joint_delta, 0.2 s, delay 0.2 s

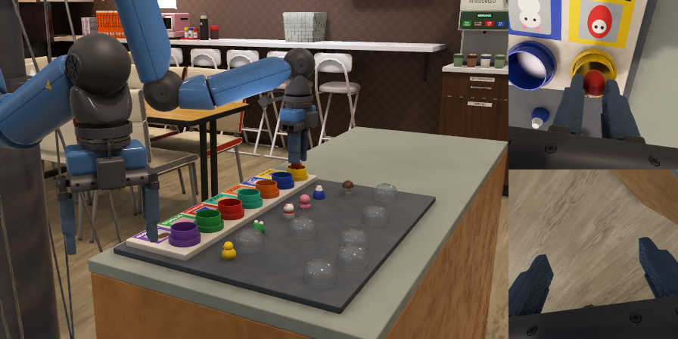R joints 5 16 99 0 -115 29, 515 -251 940, 0 0 -100, 56 83 0, 94. L joints 37 7 100 0 -107 -36, 397 450 880, 0 0 -100, 0 100 0, 23. Torso joints 737. Base. Camera 1062 -729 1226, -54 80 -27, 83 56 -1

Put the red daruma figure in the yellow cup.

L500497482500521500515 B500500500
